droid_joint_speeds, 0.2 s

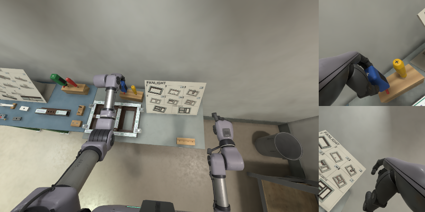R joints -32 9 129 0 -23 0, 402 -293 296, 61 -6 -79, 79 14 60, 31, tips 15 14 110, 24 78 111, 5 43 74, -11 40 66, -27 38 60. L joints 31 7 64 13 -60 -10, 651 316 199, -1 -2 -100, -100 10 1, 40, tips 13 -19 124, 23 -75 125, 5 -75 126, -13 -67 122, -32 -67 109. Torso joints 707. Base. Camera 216 4 944, 36 3 -93, 8 -100 0

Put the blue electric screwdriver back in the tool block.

[0.00, 0.00, 0.00, 0.00, 0.00, 0.00, 0.68, 0.000, 0.000, 0.000, 0.000, 0.000, 0.000, 0.000, 0.000, 0.000, 0.000, 0.000, 0.000, 0.000, 0.000, 0.000, 0.01, 0.00, 0.00, 0.00, 0.00, 0.00, 0.55, -0.002, 0.015, 0.004, 0.001, -0.020, 0.001, 0.000, -0.015, 0.001, 0.000, -0.014, 0.000, -0.006, -0.014, 0.000, 0.000, 0.000, 0.000, 0.00]
